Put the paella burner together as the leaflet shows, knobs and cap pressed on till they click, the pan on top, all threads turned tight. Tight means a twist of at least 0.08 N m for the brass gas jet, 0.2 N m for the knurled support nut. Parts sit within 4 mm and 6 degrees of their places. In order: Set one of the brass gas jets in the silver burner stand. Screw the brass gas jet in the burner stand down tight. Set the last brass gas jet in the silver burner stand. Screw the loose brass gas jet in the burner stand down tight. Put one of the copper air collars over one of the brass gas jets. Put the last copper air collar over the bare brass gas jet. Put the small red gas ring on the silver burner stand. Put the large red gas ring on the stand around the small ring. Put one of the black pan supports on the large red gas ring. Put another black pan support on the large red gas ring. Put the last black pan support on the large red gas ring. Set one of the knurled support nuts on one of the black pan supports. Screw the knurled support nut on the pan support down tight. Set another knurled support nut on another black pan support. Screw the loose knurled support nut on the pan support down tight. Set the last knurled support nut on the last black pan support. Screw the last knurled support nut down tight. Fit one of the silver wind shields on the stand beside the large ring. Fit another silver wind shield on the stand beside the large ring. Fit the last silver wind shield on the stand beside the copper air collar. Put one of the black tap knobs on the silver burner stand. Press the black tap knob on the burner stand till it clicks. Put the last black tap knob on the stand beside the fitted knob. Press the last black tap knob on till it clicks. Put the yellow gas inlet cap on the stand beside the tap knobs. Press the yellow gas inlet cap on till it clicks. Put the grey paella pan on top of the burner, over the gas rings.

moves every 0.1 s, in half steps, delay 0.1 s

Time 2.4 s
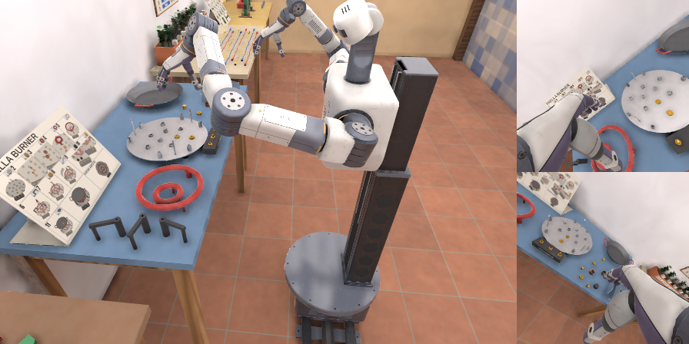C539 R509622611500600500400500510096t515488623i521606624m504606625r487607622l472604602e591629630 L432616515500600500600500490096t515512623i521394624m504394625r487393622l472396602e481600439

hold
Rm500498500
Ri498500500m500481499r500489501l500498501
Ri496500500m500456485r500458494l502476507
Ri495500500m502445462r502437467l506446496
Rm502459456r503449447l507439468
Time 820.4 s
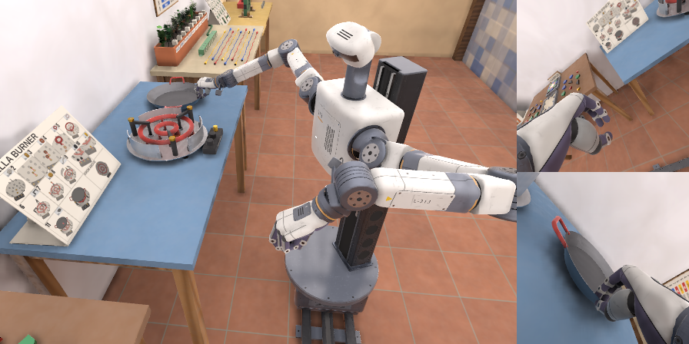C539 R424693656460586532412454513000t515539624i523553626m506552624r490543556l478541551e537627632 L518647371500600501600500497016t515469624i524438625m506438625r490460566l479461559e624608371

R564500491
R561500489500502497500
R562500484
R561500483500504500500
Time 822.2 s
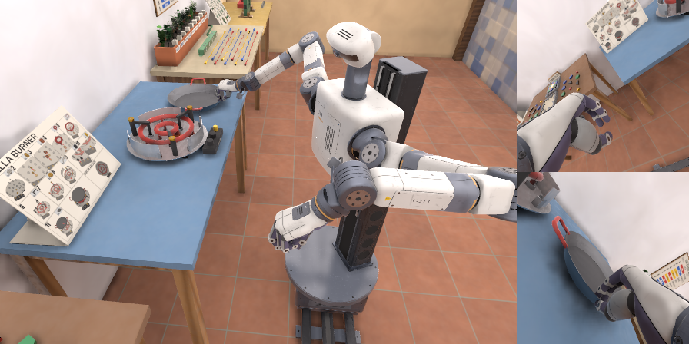C539 R447693649462586535413455519000t515539624i523553626m507551625r490543556l478541551e558621633 L517647372500600501600501496016t515469624i524438625m506438625r490460566l479461559e623608371

R484500485 B500500492
R481500483500496500500 B500500491
R480500480500496500500 B500500490
R477500477500494500500 B500500489
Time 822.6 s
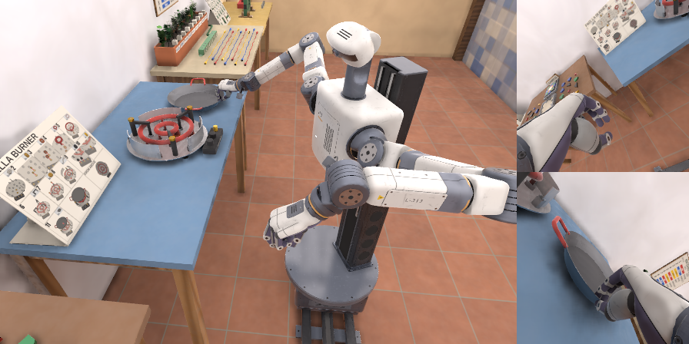C539 R447693649462586535413454519000t515539624i523553626m507551625r490543556l478541551e558622634 L514647374500600501600500494016t515469624i524438625m506438625r490460566l479461559e619608370

R475500473 B500500488
R472500471500494500500 B500500487
R469500469500494500500 B500500485
R467500467500492500500 B500500484
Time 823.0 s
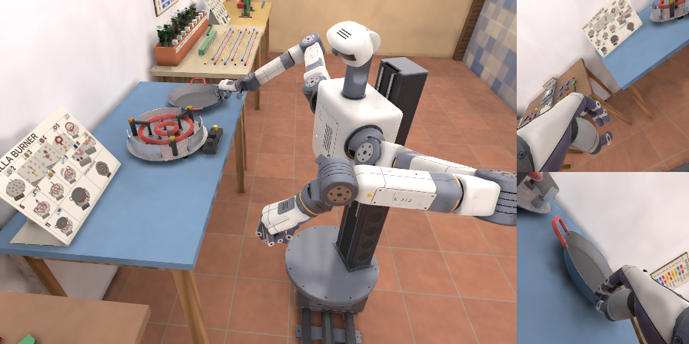C539 R447693649462586535413454518000t515539624i523553626m507551625r490543556l478541551e559624635 L509647376500600500600500490016t515469624i524438625m506438625r490460566l479461559e614608369

R465500466500492500500 B500500484
R465500463500492500500 B500500483
R462500461498492499500 B500500481
R459500458500492497500 B500500480
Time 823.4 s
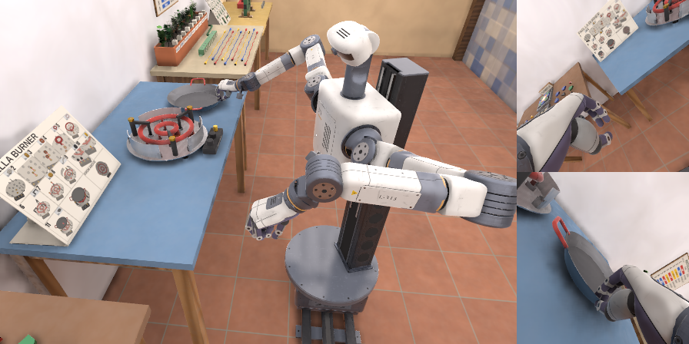C539 R447693649462586534413454518000t515539624i523553626m507551625r490543556l478541551e560626637 L503647380500600500599500485016t515469624i524438625m506438625r490460566l479461559e607608368

R457500457501492498500 B500500479
R458500456500492500500 B500500479
R457500454500490500500 B500500478
R455500453500490500500 B500500478
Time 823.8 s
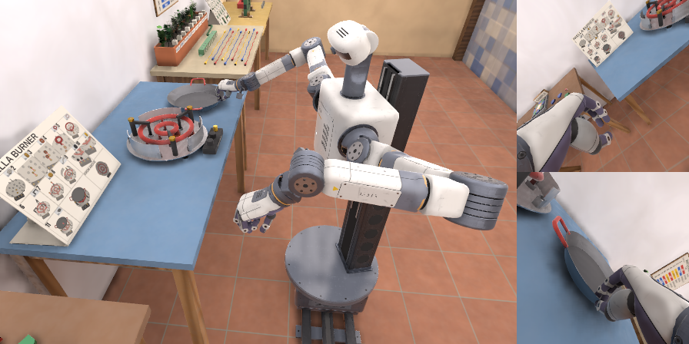C539 R447693649463586534413455519000t515539624i523553626m507551625r490543556l478541551e562630639 L496647386500600500598500479016t515469624i524438625m506438625r490460566l479461559e599608367

R454500452500490500500 B500500477
R452500451500490500500 B500500476
R450500450500490500500 B500500476
R450500450500490500500 B500500476
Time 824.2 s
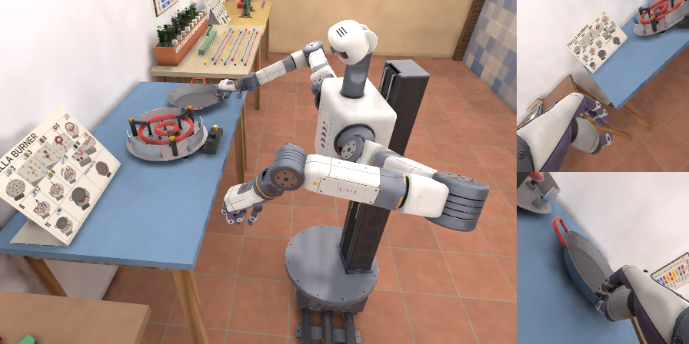C539 R447693649463586534413455518000t515539624i523553626m507551625r490543556l478541551e564635641 L488647392500600501596500472016t515469624i524438625m506438625r490460566l479461559e590608366

R449500448500490500500 B500500475
R449500448500490500500 B500500475
R447500447500490500500 B500500474
R448500446500488500500 B500500474
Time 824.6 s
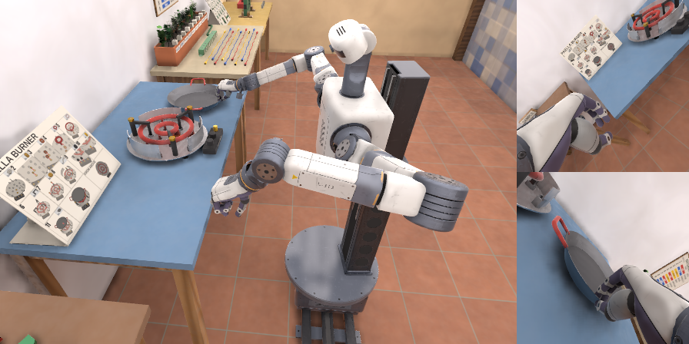C539 R447693649463586535413455519000t515539624i523553626m507551625r490543556l478541551e565641643 L481647400500600501594500465016t515469624i524438625m506438625r490460566l479461559e580608366

R448500446500488500500 B500500474
R448500446500490500500 B500500475
R448500446500490500500 B500500475
R447500447500488500500 B500500475
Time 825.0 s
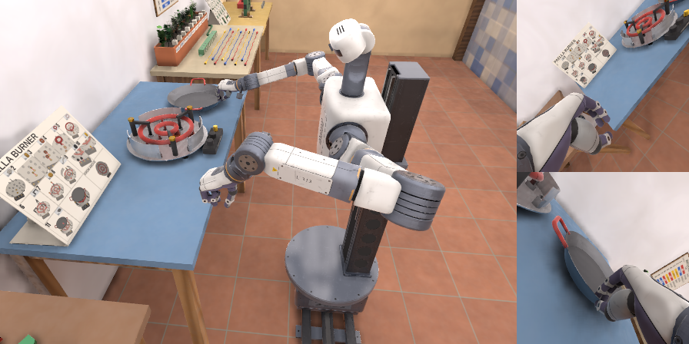C539 R447693649463586535413455519000t515539624i523553626m507551625r490543556l478541551e567647643 L472647409500600501591500458016t515469624i524438625m506438625r490460566l479461559e569608367

R447500447500488500500 B500500474
R449500448500490500500 B500500474
R450500450500490500500 B500500475
R450500450500490500500 B500500476
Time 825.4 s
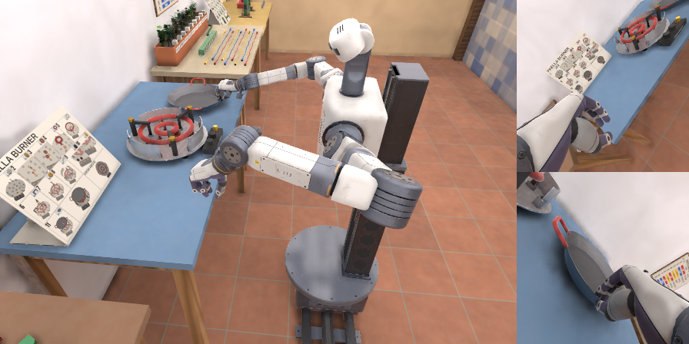C539 R447693649463586535413455519000t515539624i523553626m507551625r490543556l478541551e568652643 L467647417500600501588500452016t515469624i524438625m506438625r490460566l479461559e559608369

R452500451500490500500 B500500476
R452500451500490500500 B500500476
R454500452500490500500 B500500477
R455500453500490500500 B500500478
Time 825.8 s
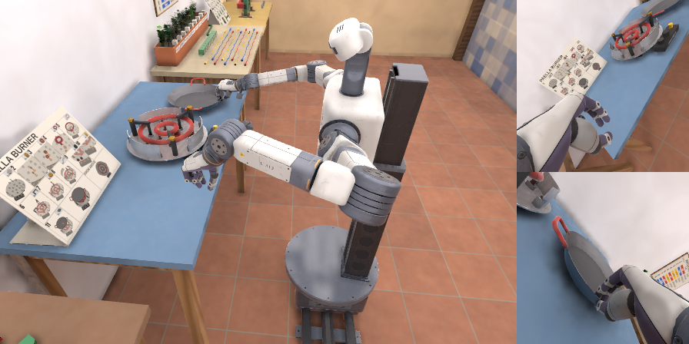C539 R447693649463586535413455519000t515539624i523553626m507551625r490543556l478541551e568655642 L460647427500600501583500445016t515469624i524438625m506438625r490460566l479461559e550608371

R457500454500492500500 B500500478
R458500456500492500500e458504488 B500500479
R459500458500492500500 B500500480
R460500460500492500500 B500500480
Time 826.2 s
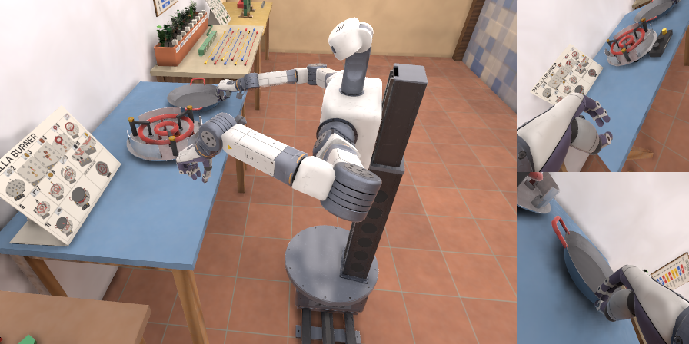C539 R447693649463586535413455519000t515539624i523553626m507551625r490543556l478541551e568657641 L456647434500600501580500440016t515469624i524438625m506438625r490460566l479461559e542607374

R463500462500492500500t501521491i498489496m499494497 B500500481
R464500465500492500500 B500500483
R467500467500492500500 B500500484
R469500469500494500500 B500500484
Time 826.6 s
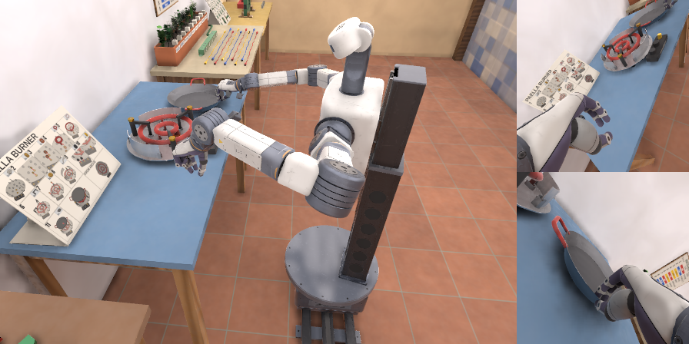C539 R447693649463586535413455518000t515539624i524553626m506551625r490543556l478541551e569659640 L453647442500600501577500436016t515469624i524438625m506438625r490460566l479461559e536608376

R469502469500494500500 B500500485
R473500472500494500500 B500500487
R477500475500494500500 B500500488
R477502477 B500500489
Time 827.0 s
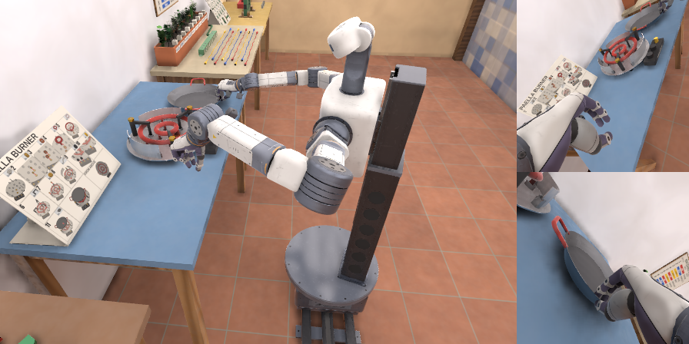C539 R447693649462586535413454519000t515539624i524553626m506551625r490543556l478541551e569660639 L450647447500600501574500433016t515469624i524438625m506438625r490460566l479461559e531608379

R480500480500496500500 B500500490
R483500482500496500500 B500500491
R484500485500496500500 B500500492
R487500488 B500500493
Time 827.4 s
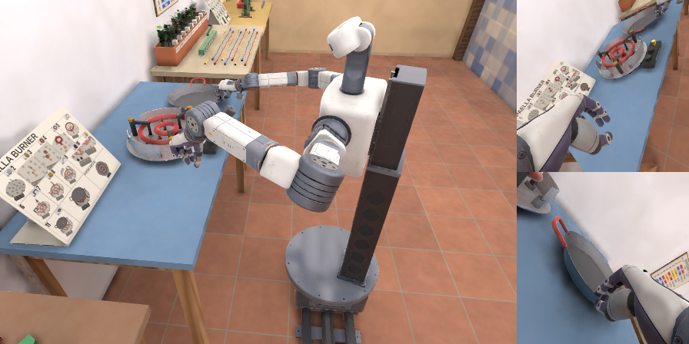C539 R447693649462586535413454519000t515539624i524553626m506551625r490543556l478541551e569661638 L449647450500600501572500431016t515469624i524438625m506438625r490460566l479461559e527608380

R490500490501498498500 B500500495
R492500494 B500500497
R495500496 B500500498
hold
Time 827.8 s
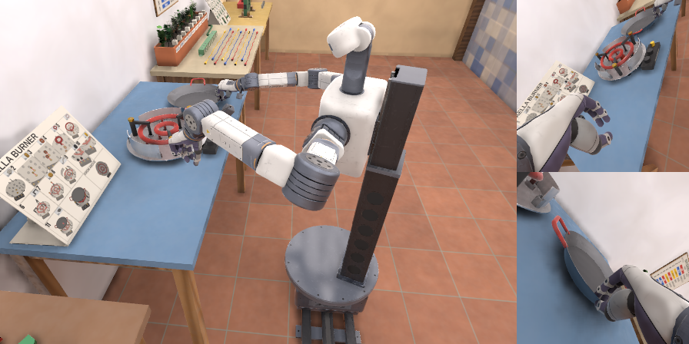C539 R447693649463586535413455519000t515539624i524553626m506552625r490543556l478541551e569661637 L448647452500600501571500430016t515469624i524438625m506438625r490460566l479461559e526608381

hold
hold
R518500489500504500500
R539500479500508500500
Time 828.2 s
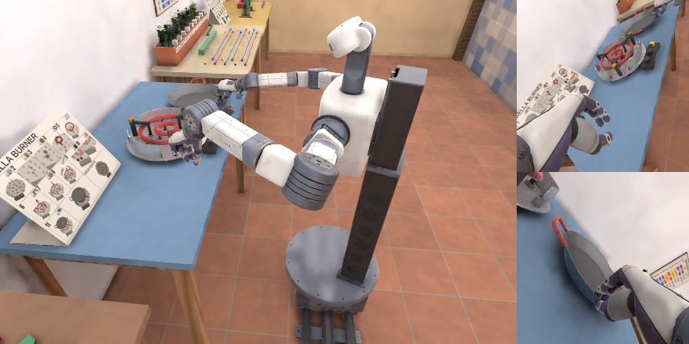C539 R449693648463586536413454521000t515539624i524553626m506552625r490543556l478541551e570661637 L448647453500600501571500430016t515469624i524438625m506438625r490460566l479461559e526608381

R553500470500510500500
R554500468500510500500
R551500466500512500500
R548500464501512498500
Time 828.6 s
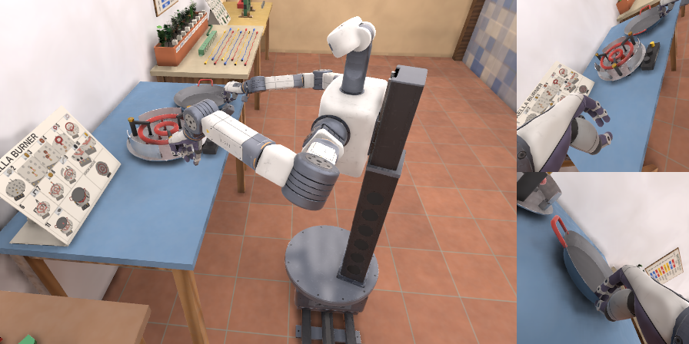C539 R458693642465586538415454526000t515539624i524553626m506552625r490543556l478541551e577664639 L448647453500600501571501430016t515469624i524438625m506438625r490460566l479461559e526608381

R547500461500512497500
R546500460498514499500e513500502
R544500458500516500500
R541500456501514498500t502521492i496488495
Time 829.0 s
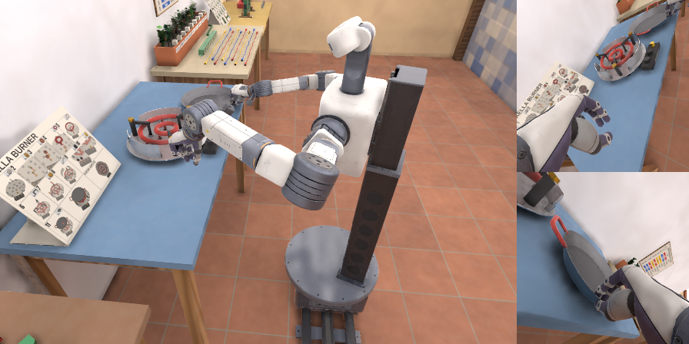C539 R468693634469586541418454535000t515539624i524553626m507552625r490543556l478541551e580664639 L448647453500600501571500430016t515469624i524438625m506438625r490460566l479461559e526607381

R540500455500514497500
R538500453498516499500
R536500452500518500500
R535500451501516498500
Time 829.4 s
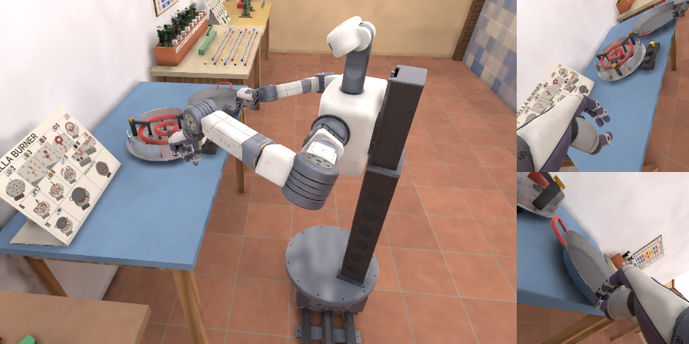C539 R475693625474586544423454544000t515540624i523553626m507552625r490543556l478541551e578668637 L448647453500600501571500430016t515469624i524438625m506438625r490460566l479461559e526607381

R530500455500514497500
R523500463498512499500
R513500477500508500500
R504500491
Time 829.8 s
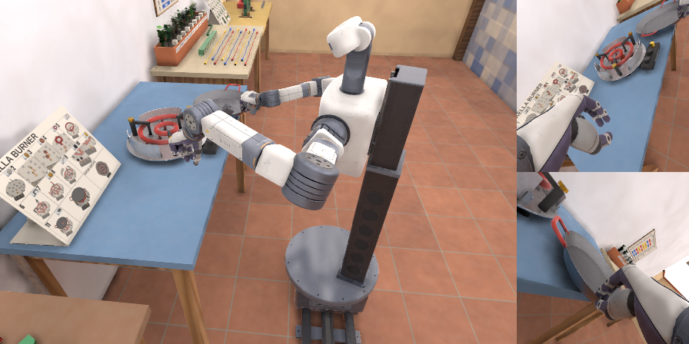C539 R480693617478586547427454550000t515540624i523553626m506552625r490543556l478541551e575671635 L448647453500600501571500430016t515469624i524438625m506438625r490460566l479461559e526607381

Re494494501
hold
hold
hold
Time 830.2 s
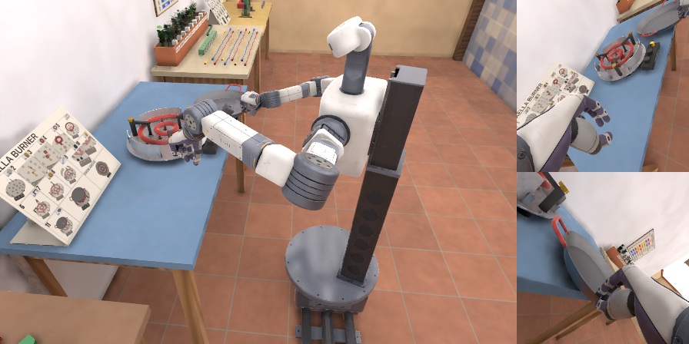C539 R480693617478586547426454550000t515538625i523554626m506552625r490543556l478541551e574670635 L448647452500600501571501430016t515469624i524438625m506438625r490460566l479461559e526608381

Rt501511496i499493497m499496498
Rt500501500i500500501m500499500
Rt500498500i500502500m500502500
Rt500496500i500504500m500505500
Rt500490500i500512499m500512500r500499502l500499501
Rt500488499i500513499m500513500r501497503l501497503
Rt500493499i500509499m500509500r500498506l501498505
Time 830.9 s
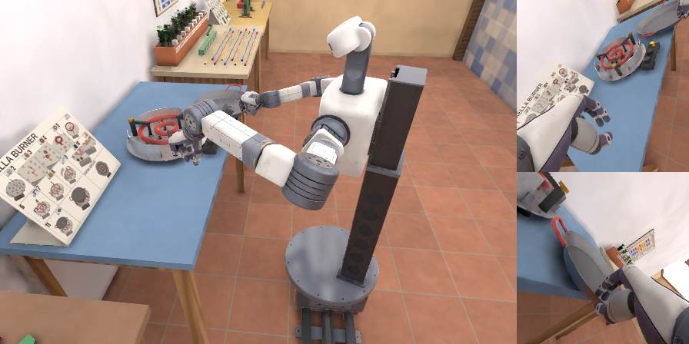C539 R480693617478586547426454550022t515528624i523566625m506565625r490541558l478539553e574670635 L448647453500600501571500430016t515469624i524438625m506438625r490460566l479461559e526608381

Rt500497500i501503500r500499504
Rl500500502
Rr500500502l500501503
Rt500501500r500500502
Rr500500502
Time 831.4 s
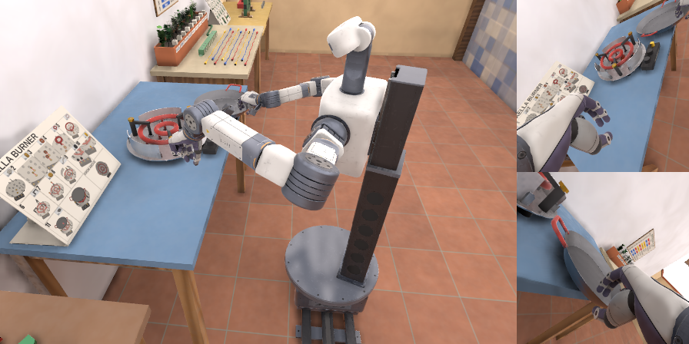C539 R480693617478586547426454550025t515527625i524567625m506567625r490540563l478540558e574670635 L448647453500600501571500430016t515469624i524438625m506438625r490460566l479461559e526608381

Rr500500502l500500501
Rr500500502
Rr500500502
R501496498l501499501
R506482489
R509466482
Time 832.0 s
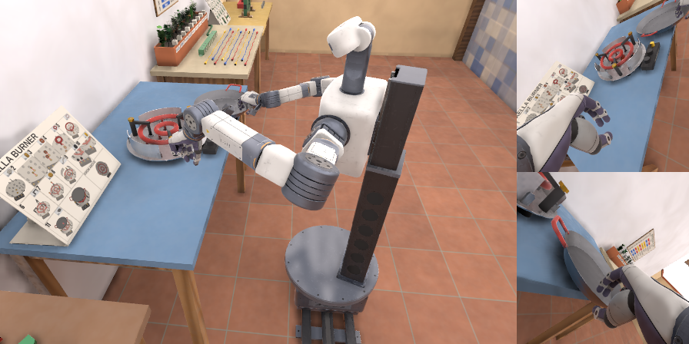C539 R480693617478586546426454550025t515527624i524567625m506567625r490540566l479539559e574670635 L448647453500600501571500430016t515469624i524438625m506438625r490460566l479461559e526608381

R509462479
R508466483
R506482489
hold
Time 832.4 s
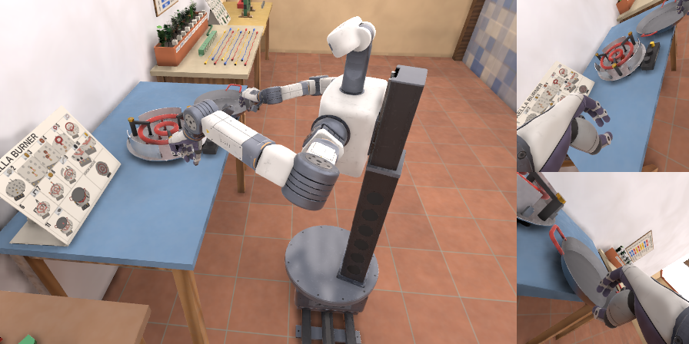C539 R482685613478586546426454550024t515527624i524567625m506567625r490540566l479539560e571669635 L448647452500600501571501430016t515469624i524438625m506438625r490460566l479461559e526608381

R500500500
hold
hold
R500478500
R500458500
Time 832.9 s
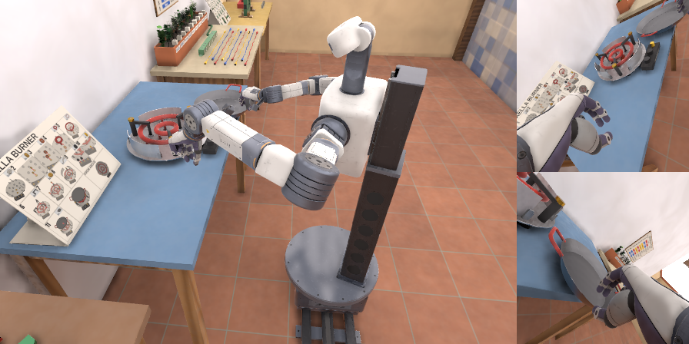C539 R482684613478586547426454550024t515527624i524567625m506567625r490540566l479539560e571668635 L448647453500600501571500430016t515469624i524438625m506438625r490460566l479461559e526608381

R498448499e483476502
R500456500e488474506
R500474500e492486501
hold
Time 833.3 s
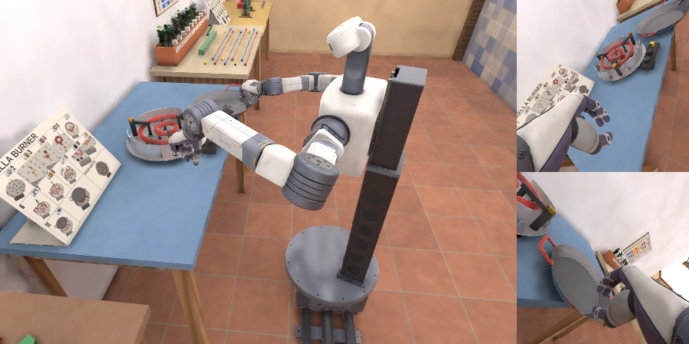C539 R482675613478586547426454550024t515527624i524567625m506567625r490540566l479539560e569664636 L448647452500600501571501430016t515469624i524438625m506438625r490460566l479461559e526608381

R500500500
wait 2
Lt500501501i500498501
Lt500510502i499487502m499506496
Lt500525502i498472502m499518477
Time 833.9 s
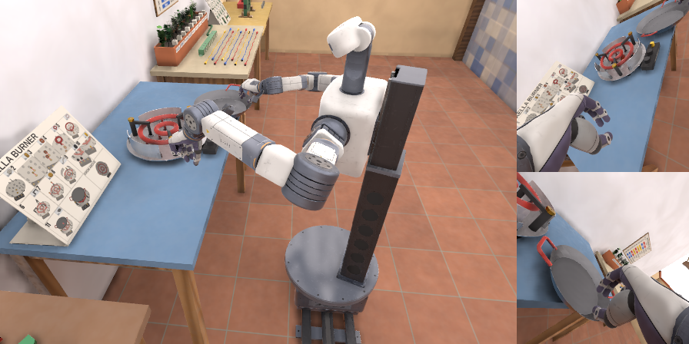C539 R482675613478586546426454550024t515527624i524567625m506567625r490540566l479539560e569665636 L448647453500600501571500430020t515471625i524434627m506439624r490460566l479461559e526608381

Lt500536500i494464499m500519460
Lt500533497i494470496m501509461
Li493484496m501502476
hold
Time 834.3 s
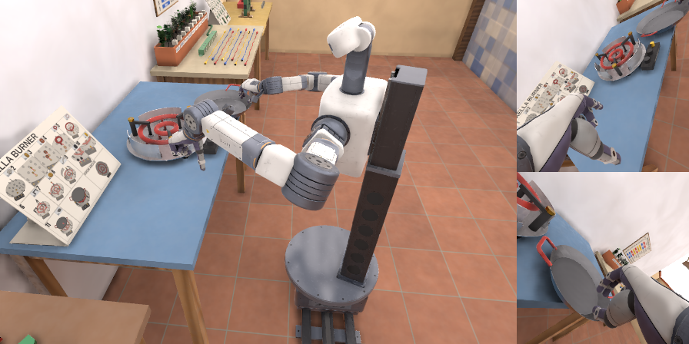C539 R482675613478586546426454550024t515527624i524567625m506567625r490540566l479539560e569665636 L448647453500600501571501430068t515509624i517396624m506457580r490460566l479461559e526608381

Lm500500495
Lm500499496
hold
hold
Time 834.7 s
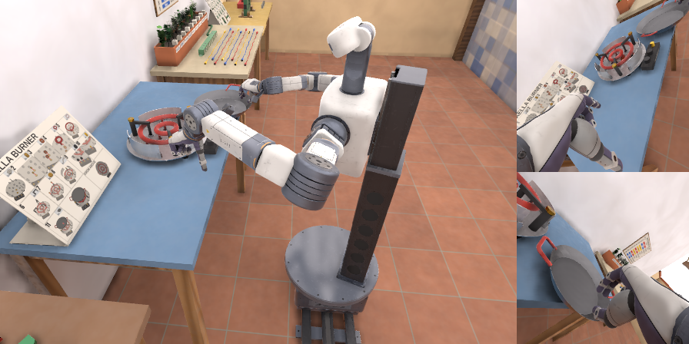C539 R482675613478586546426454550024t515527624i524567625m506567625r490540566l479539560e569665636 L448647453500600501571501430071t515512623i515394624m506456574r490460566l479461559e526608381

hold
Rt500497501i500504501m500498499
Rt500487502i498515502m499487489
Rt500473501i496529501m499479472
Rt500467498i495532498m500479461
Rt501473497i494523496m501492465
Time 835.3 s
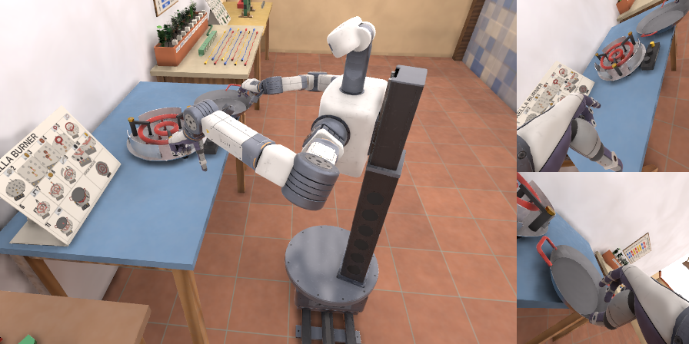C539 R482675613478586546426454550058t515498625i519599626m505543590r490540566l479539560e569665636 L448647453500600501571501430071t515512623i515394624m506456574r490460566l479461559e526608381

Rt500485497i495511497m501498481
Rm500499492
Rm500500495
hold
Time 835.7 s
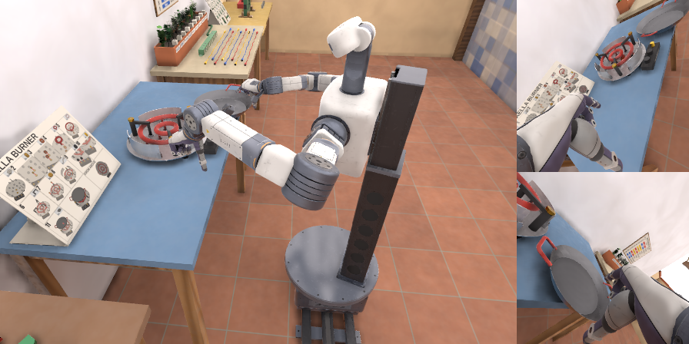C539 R482675613478586546426454550070t515488623i515604624m506543575r490540566l479539560e569665636 L448647453500600501571500430071t515512623i515394624m506456574r490460566l479461559e526608381

hold
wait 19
L500502500
L497506500
L494514501503500500500e490526493
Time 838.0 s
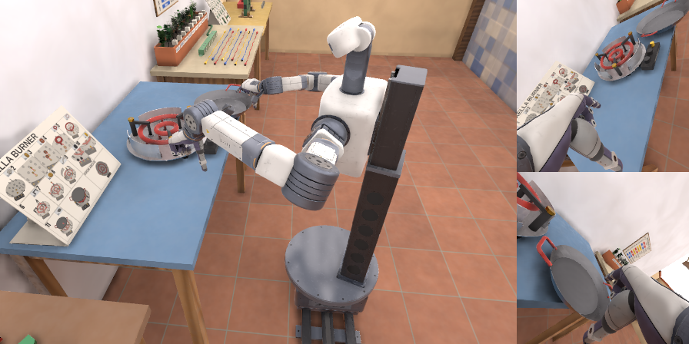C539 R482675613478586546426454550071t515488623i515604624m506544574r490540566l479539560e569665636 L448647453500600501571501430071t515512623i515394624m506456574r490460566l479461559e526608381

L492522501506502499500e483544489
L486532505507504498500e474560488
L484538511507504498500e469564491
L482544524507506498500e457574497
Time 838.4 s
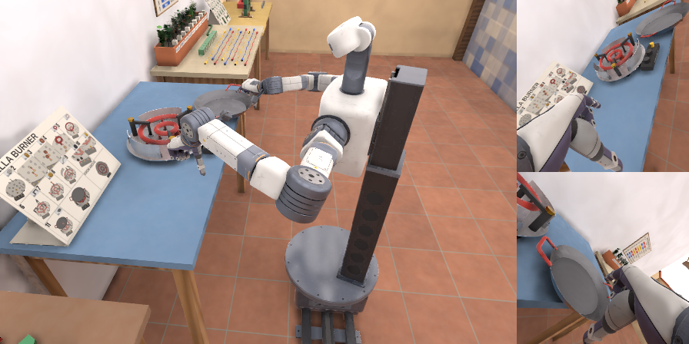C539 R482675613478586546426454550071t515488623i515604624m506544574r490540566l479539560e569665636 L446653454501600505570503429071t515512623i515394624m506456574r490460566l479461559e521619379

L481548538506510499500e446580504
L479550554503514500500e433584515
L477548570502516501500e425584526
Re502500501 L479544587500518503500e417578540
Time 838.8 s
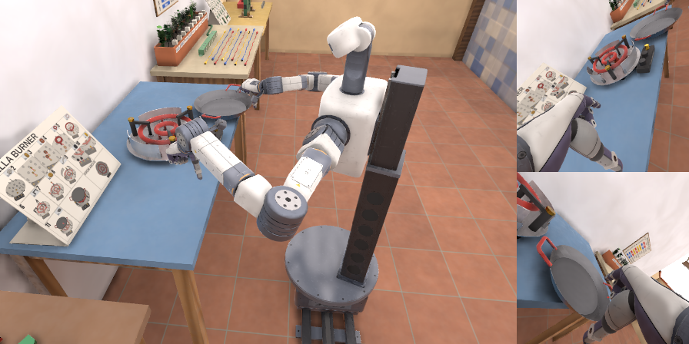C539 R482675613478586547426454550071t515488623i515604624m506544574r490540566l479539560e569665636 L441664467502600508562505422071t515512623i515394624m506456574r490460566l479461559e508635382

L482536602498520506500e413566552
L487522613496524509500e410552565
L494516621492526511500e410540572
L498508622491524516500e414526580
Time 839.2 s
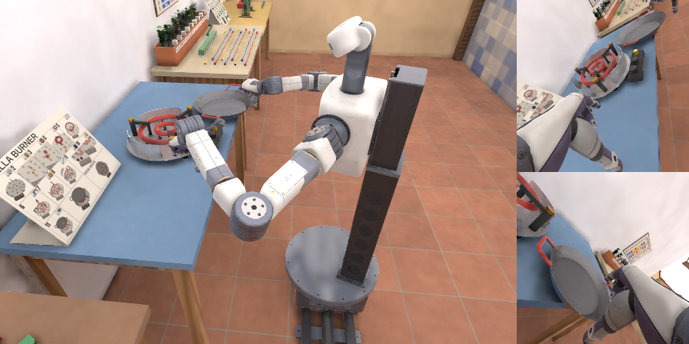C539 R482675613478586547426454550071t515488623i515604624m506544574r490540566l479539560e569664636 L439669486498600505550505413071t515512623i515394624m506456574r490460566l479461559e490647395

L502498620489524517500e420512585
L507490613488522519500e430496582
L511486601487520520500e441486578
L513486588487518520500e450484575
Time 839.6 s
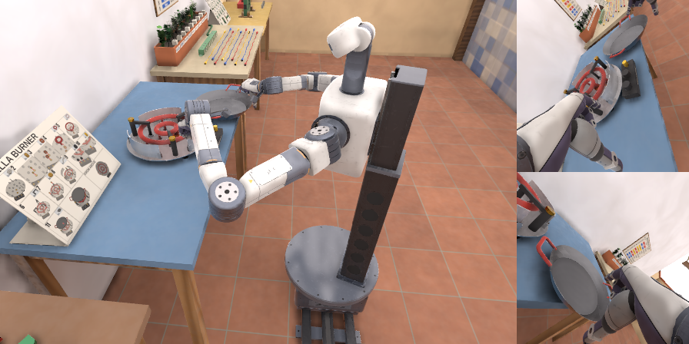C539 R482675613478586547426454550071t515488623i515604624m506544574r490540566l479539560e569665636 L440667509485599498535503406071t515512623i515394624m506456574r490460566l479461559e475647413

L513484575491516518500e462484564
L512488560493512515500e472480549
L510490540494508511500
L505492524497506508500
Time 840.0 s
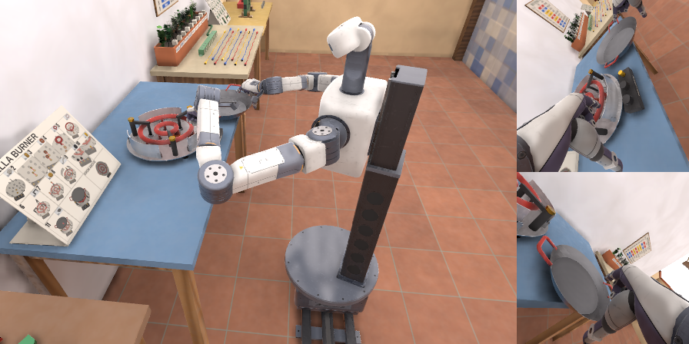C539 R482675613478586547426454550071t515488623i515604624m506544574r490540566l479539560e569664636 L442664522474596494526501403071t515512623i515394624m506456574r490460566l479461559e469643424

L503498510
hold
L500500500500500500500
hold
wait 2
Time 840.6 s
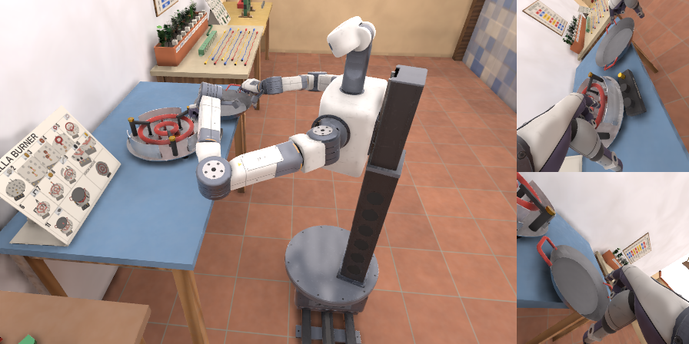C539 R482675613478586546426454550071t515488623i515604624m506544574r490540566l479539560e569664636 L443664523473596493525500403071t515512623i515394624m506456574r490460566l479461559e469643425

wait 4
L499500532499506504500t500488501i500514502
L495502566498514509500t500484501i500517502
L493502598497520510500t500486501i500515501
L490502608498524513500t500488500i500511500
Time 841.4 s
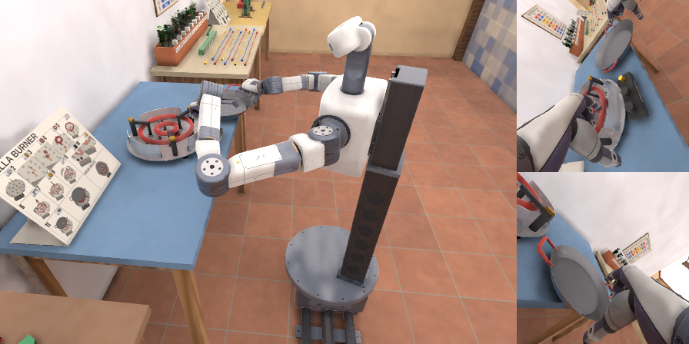C539 R482675613478586547426454550071t515488623i515604624m506544574r490540566l479539560e569664636 L442664532469595495519501402051t515499624i515409626m506456574r490460566l479461559e465643435

L492502610498524513500t500487500i500511500
L491502611499526514500t500487500i500511500e484492596
L492502612500526513500t500489500i500511500
L491502611502524514500t500491500i500512500
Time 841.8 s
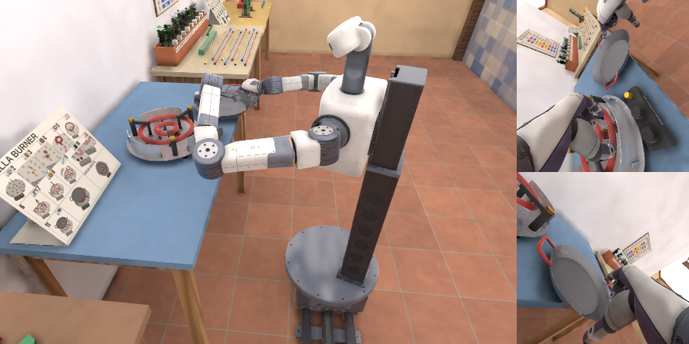C539 R482675613478586547426454550071t515488623i515604624m506544574r490540566l479539560e569665636 L440665554460592499501500400030t515484625i515422626m506456574r490460566l479461559e462642455

L491502611502524514500t500491500i500506500
L491502611502524514500t500496500i500506500
L491504611503526515500t501497499i501507499
L490510606503524515500t500497500i500503500
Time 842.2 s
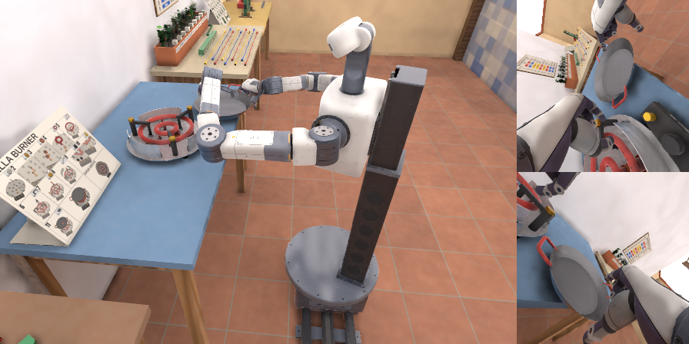C539 R482675613478586547426454550071t515488623i515604624m506544574r490540566l479539560e569665636 L438665581451587509482500402016t515476624i515433626m506456574r490460566l479461559e464642475

L493538582504518511500t500494499i500506499
L493564555502512507500t500498500i499498500
L496570525502506504500e506528515
L497552508i500497500e502520497
